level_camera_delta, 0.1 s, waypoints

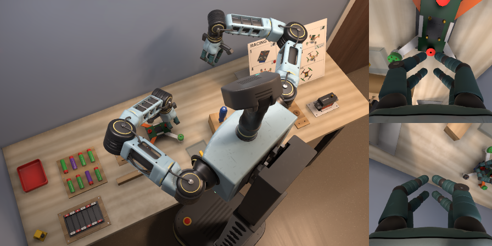R 150 1206 967, 0 100 0, -61 0 -79, 5, tips 19 -11 131, 19 10 131, -19 10 131, -19 -11 131. L -23 1404 776, 14 98 10, -55 0 83, 13, tips 19 15 131, 19 -15 131, -19 -14 131, -19 14 131. Base. Camera 1477, 3 88 48, 100 -3 0

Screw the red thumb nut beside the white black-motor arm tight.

R500500500500500500501t500500500i500500500m500500501r500500501 L500499500500500500503t500501500i500498500m500498500r500502500 B500500500
